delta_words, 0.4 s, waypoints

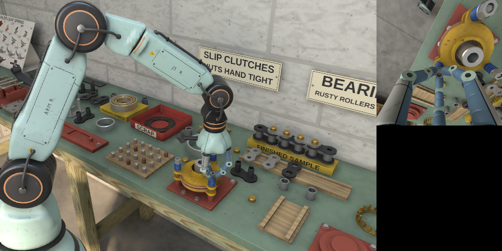R 72 596 778, 0 100 0, 56 0 83, 11, tips 0 -14 146, 12 7 146, -11 7 146. Base. Camera 707, 0 49 87, 100 0 0

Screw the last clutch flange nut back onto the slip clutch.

R right 1 away 1 cw 52 tipright 1 close 11t500513494i485492491m515490490 B500500500
